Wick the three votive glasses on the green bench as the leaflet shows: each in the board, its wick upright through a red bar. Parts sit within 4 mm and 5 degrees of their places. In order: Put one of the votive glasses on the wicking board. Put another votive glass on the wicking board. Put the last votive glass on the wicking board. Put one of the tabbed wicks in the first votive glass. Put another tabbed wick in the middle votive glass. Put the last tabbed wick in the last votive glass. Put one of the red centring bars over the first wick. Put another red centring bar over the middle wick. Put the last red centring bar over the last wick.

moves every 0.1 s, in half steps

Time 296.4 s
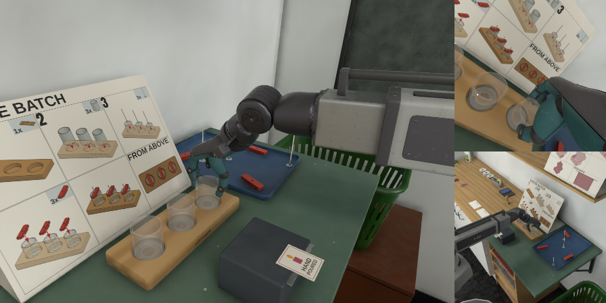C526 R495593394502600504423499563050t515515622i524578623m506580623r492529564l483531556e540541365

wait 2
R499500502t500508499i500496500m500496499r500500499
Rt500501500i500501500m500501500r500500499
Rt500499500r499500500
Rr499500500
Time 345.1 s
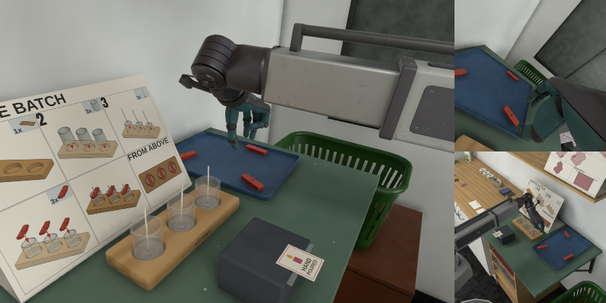C526 R516571415506599509560490579041t515518622i524574623m506573623r491531578l482532570e521526374

R545532547492530507500t500500499i500497500m500496499r500500499
R524558525492528507500t500499500i500499500m500499500r500500499
R509578512494526505500t500502500i500499500r500500499
R502584504495524504500t500503500m501500500
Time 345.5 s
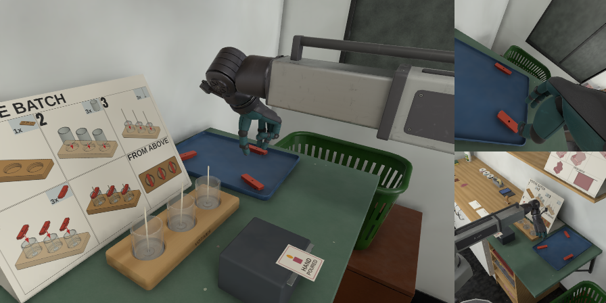C526 R523582421502600502576497565037t515519622i524572623m506571623r491531578l482532570e524533385

R499566502496516502500t500508498i500496499m500497499r500499498l500500499
R497542500496508502500t500502500i500499500m500501500r499500500l500501501
R498518499499504502500t500503500i500499500m500499500r500500499l500500501
Rt499499501i500502501m500502501r500500501
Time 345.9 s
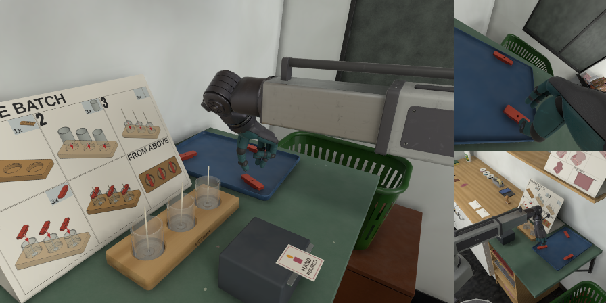C526 R523593422500600500581500558032t515524622i524571623m506571622r491531578l482532570e523541388

R500500500i500501500
hold
hold
Rr500500499
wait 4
R498500499
hold
hold
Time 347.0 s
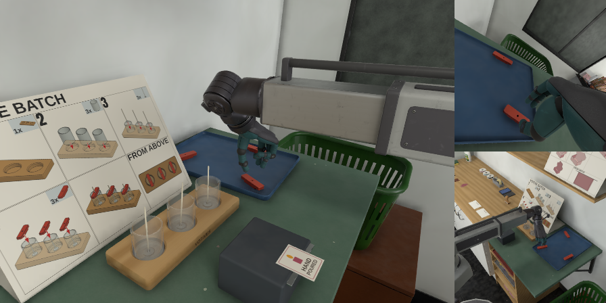C526 R523593421500600500581500558033t515524622i524571623m506572623r491531578l482532570e523541388

R497500500
hold
R497502500
R499512502
R500526503
R500538503
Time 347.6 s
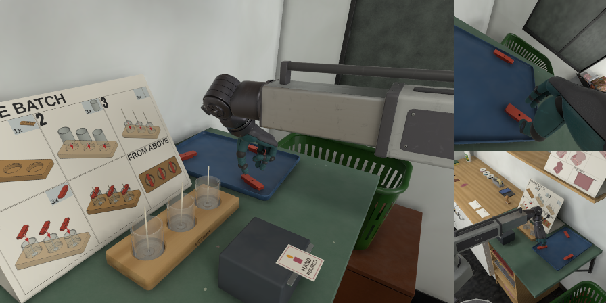C526 R523595422500600500581500558033t515524622i524571623m506572623r491531578l482532570e523543388

R499544502500498500500
R499538502
R499528502
R500516500
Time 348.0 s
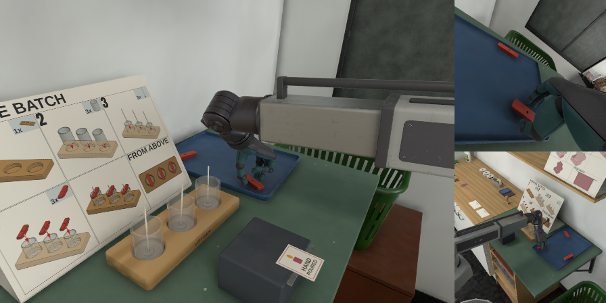C526 R523603422500600500581500559033t515524622i524571623m506572623r491531578l482532570e523550388

hold
hold
hold
Rt500504500i500498500m500496500
Rt500505500i500497500m500494500
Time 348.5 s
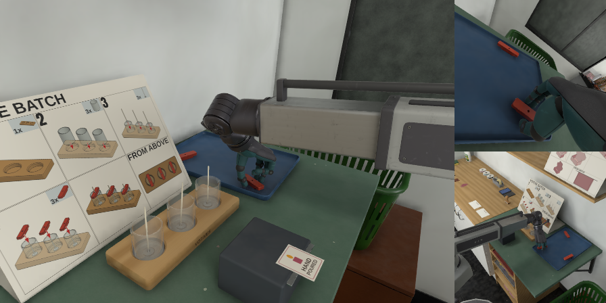C526 R523604422500600500581500559032t515524622i524571623m506571623r491531578l482532570e523551388

Rt500505500m500494500
Rt500505500i500497500m500494500
Rt500504500i500497500m500494500
Rt500504500i500497500m500494500
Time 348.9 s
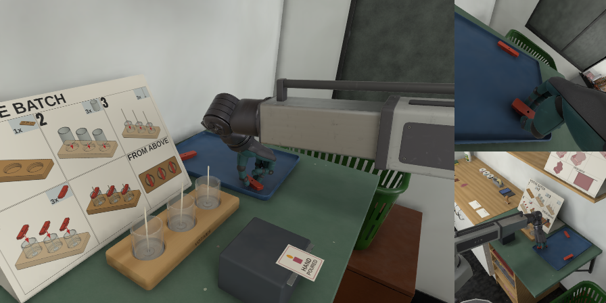C526 R523604422500600500581500559020t515530622i524567623m506563623r491531578l482532570e523551388

Rt500499500i500497501m500499500
Ri500497500
Ri500495500m500500499
Rt500501500i500495499
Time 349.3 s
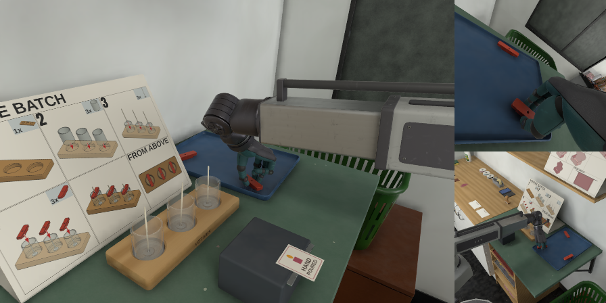C526 R523604422500600500581500559019t515529622i524563623m506563623r491531578l482532570e523551388

hold
Rt501505499i499500500m500497499
Rt501511496i499498499m500495498r500499497l501500498
Rt502516494i499495499m499492497r500499496l502499496
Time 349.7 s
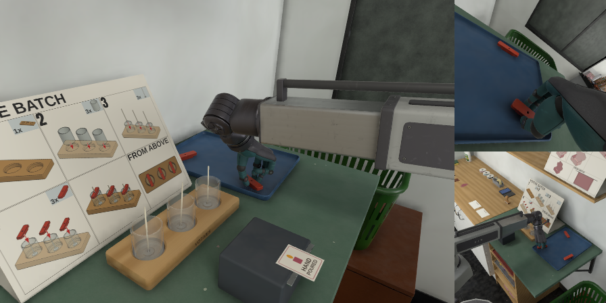C526 R523604422500600500581500559017t515531622i523563623m507562623r491531578l482532570e523551388

Rt501515495i499492498r500499496
Rr500499496l502500496
Rm500492497r500499496l502500496
Rr500499496l501499496
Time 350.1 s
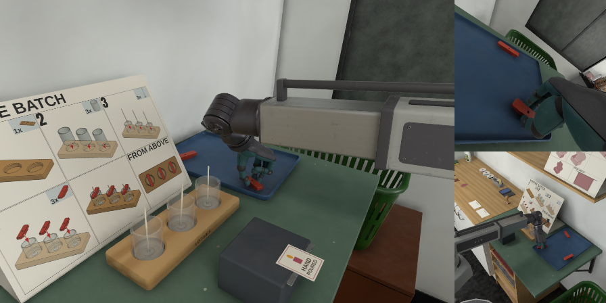C526 R523604422500600500581500559015t515532622i523562623m506561623r492530573l483531564e523551388

Rr500499496l501499496
R499494502r500499496l500500496
R499484502r500499496
R498474499r500499496l500500498
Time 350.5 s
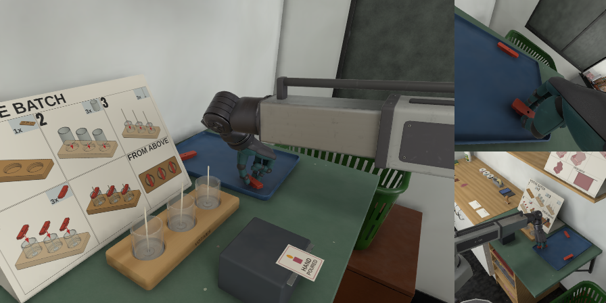C526 R523602422500600500581500559015t515531622i523562623m506561623r492528569l483530559e523549388

R498466499500498500500r500500496l500501498
R494448495500496500500
R487426488500492500500
R476414472500488500500r500500497
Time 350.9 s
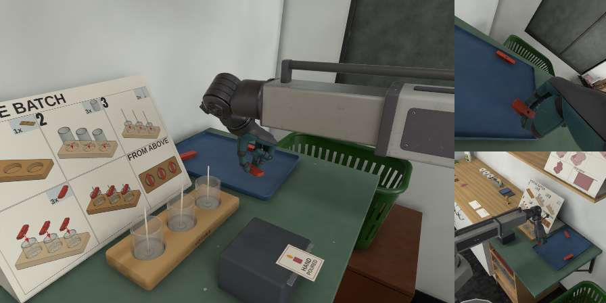C526 R522591420500600500579500561015t515531622i523562623m506561623r492528566l483531557e523540386

R465416456500486500500
R453428442500486500500
R442444431500486500500
R436460422498486499500
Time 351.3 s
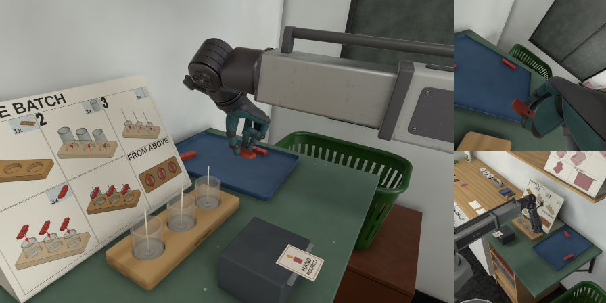C526 R513575409500600500572500569015t515531622i523562623m506561623r492528565l483531557e517526374

R431474418498486499500
R430484417500486500500
R431492415499488502500
R431496415497488500500
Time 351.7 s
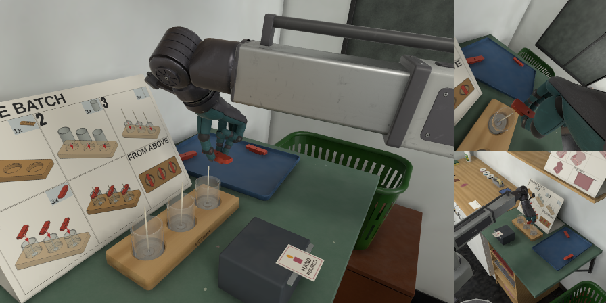C526 R498571390500600501565499576015t515531622i523562623m506561623r492528565l483531557e506523358

R431498415497488500500
R430498417499490502500
R430498417500490500500
R433498419500490500500
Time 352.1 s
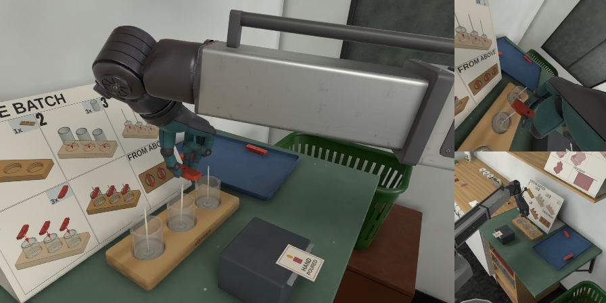C526 R483570372500600500559499581015t515531622i523562623m506561623r492528565l483531557e494522341

R439498424499492502500
R450498440499494502500
R465498461
R481500478497498500500
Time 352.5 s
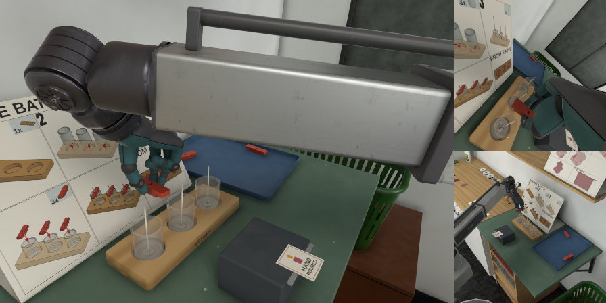C526 R473570358500600501555499584015t515531622i523562623m506561623r492528565l483531557e485522329

R493500492
hold
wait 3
R500500503
hold
